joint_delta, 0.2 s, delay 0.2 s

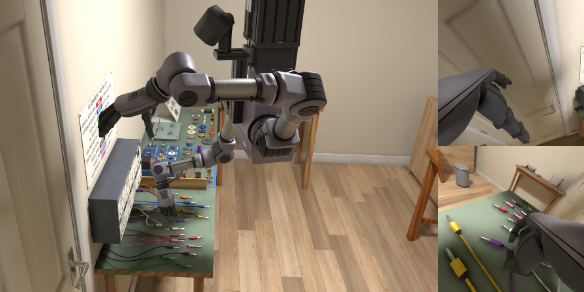R joints -2 17 81 54 -92 -91, 297 -294 838, -19 -1 -98, 1 100 -1, 6, tips 16 31 108, 22 62 109, 5 43 74, -11 40 66, -27 37 59. L joints 0 138 86 -22 50 164, 503 367 1621, 13 -18 -98, -98 15 -16, 96, tips 15 12 123, 26 -105 124, 5 -106 125, -16 -106 122, -40 -102 103. Torso joints 655. Base. Camera 527 1375 2103, -23 -86 -47, -97 23 4

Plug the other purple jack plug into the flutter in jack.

R507470434470539457501t499500500i500500500m500501500r500500499l500500500 B500500500
